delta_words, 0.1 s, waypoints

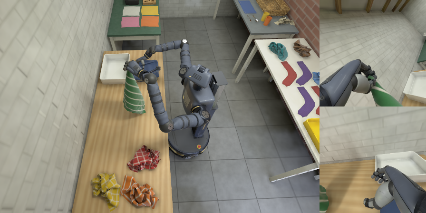R -212 1212 1180, -16 71 -69, -98 0 22, 62, tips 15 8 125, 21 86 125, 4 86 125, -13 86 121, -28 88 110. L -205 836 827, -52 71 48, 52 71 -48, 0, tips 14 -47 121, 22 -57 125, 4 -58 124, -13 -54 122, -28 -57 109. Base. Camera 1423, -1 85 53, 100 1 0

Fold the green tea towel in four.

R right 0 close 1t500500500i500499500m500500500r500500500l500499500 L right 0 tipaway 0t502489495i499509496m500502499r500500500l500499500 B500500500
